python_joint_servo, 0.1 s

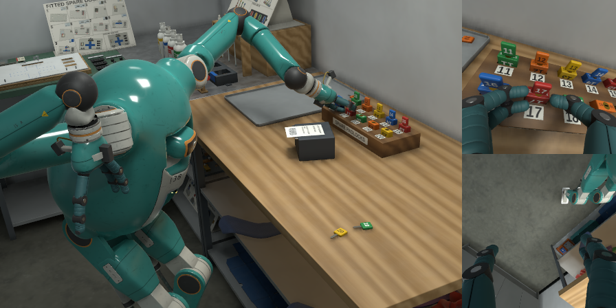R joints 127 145 -68 128 122 -115 -72, 202 -464 254, 0 0 -100, 0 100 0, 126, tips 0 -75 146, 12 74 147, -12 74 147. L joints 47 109 -45 123 -151 59 32, 518 530 70, 65 47 -59, 69 -69 22, 28, tips 0 24 129, 12 -22 131, -12 -21 130. Torso joints 387. Base. Camera 807 -1254 818, -34 83 -45, 94 34 -8
right.servo_j([2.216, 2.539, -1.183, 2.241, 2.126, -2.015, -1.260])
right.gripper.move(0.126)
right.move_thumb(0.000, -0.075, 0.146)
right.move_index(0.012, 0.074, 0.147)
right.move_middle(-0.012, 0.074, 0.147)
left.servo_j([0.826, 1.910, -0.791, 2.150, -2.635, 1.024, 0.556])
left.gripper.move(0.028)
left.move_thumb(0.000, 0.024, 0.129)
left.move_index(0.012, -0.022, 0.131)
left.move_middle(-0.012, -0.021, 0.130)
torso.move(0.387)
base.move(0.000, 0.000, 0.000)

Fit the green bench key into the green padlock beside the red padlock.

left.servo_j([0.825, 1.916, -0.791, 2.154, -2.633, 1.022, 0.559])
left.gripper.move(0.029)
left.move_thumb(0.000, 0.024, 0.130)
left.move_index(0.012, -0.023, 0.131)
left.move_middle(-0.012, -0.022, 0.130)
